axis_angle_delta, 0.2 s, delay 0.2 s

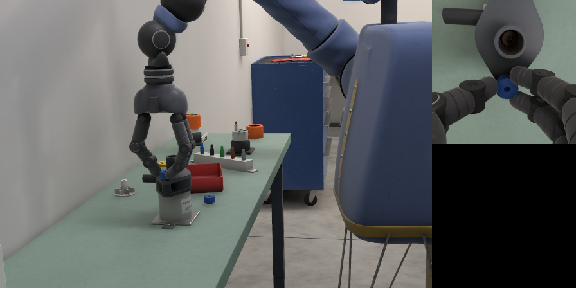R 559 274 128, 0 1 -100, -99 14 0, 12, tips 0 -18 176, 15 16 177, -15 18 178. Base. Camera 338 1512 435, 9 -98 -20, -100 -8 -4

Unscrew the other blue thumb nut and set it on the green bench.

position: -0.1 0.2 0.1; rotation: 0.00 -0.01 1.00 34.7; gripper: 0.0; thumb: 0.0 2.9 -1.4; index: 0.0 -2.1 -0.9; middle: 0.0 -2.3 -1.0
base: 0.0 0.0 0.0
